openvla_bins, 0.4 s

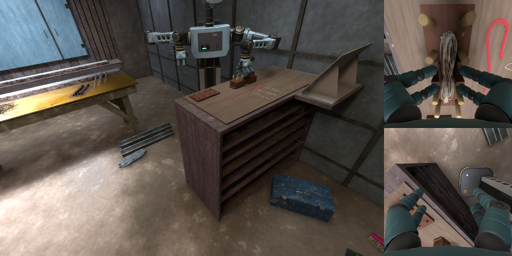R -68 -423 1275, 8 82 57, 4 -57 82, 89, tips 18 -53 131, 19 53 131, -19 53 131, -19 -53 131. L 381 -374 1286, 8 82 57, 54 45 -71, 32, tips 19 24 109, 19 -24 109, -19 -24 110, -19 24 110. Base. Camera 1403, -8 -82 -57

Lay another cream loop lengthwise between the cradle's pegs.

128 128 128 128 128 128 204 128 128 128 128 128 128 128 128 128 128 128 128 128 114 117 128 130 129 78 128 128 128 128 128 128 128 128 128 128 127 128 128 128 128
